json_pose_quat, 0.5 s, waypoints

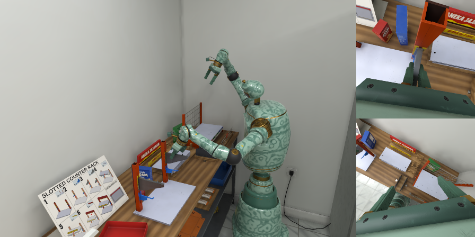R 416 -141 599, 49 0 -87, 39 -90 21, 110. L 612 378 210, 48 -14 -86, -28 -96 0, 11. Base. Camera 333 1688 900, 17 -93 -31, -99 -17 -3
{"right": {"position": [0.416, -0.141, 0.599], "rotation": [0.057, 0.943, 0.219, 0.244], "gripper": 0.110}, "left": {"position": [0.612, 0.378, 0.210], "rotation": [0.036, 0.956, -0.135, 0.258], "gripper": 0.011}, "base": [0.000, 0.000, 0.000]}

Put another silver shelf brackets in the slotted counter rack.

{"left": {"position": [0.612, 0.378, 0.203], "rotation": [0.032, 0.956, -0.139, 0.258], "gripper": 0.000}, "base": [0.000, 0.000, 0.001]}
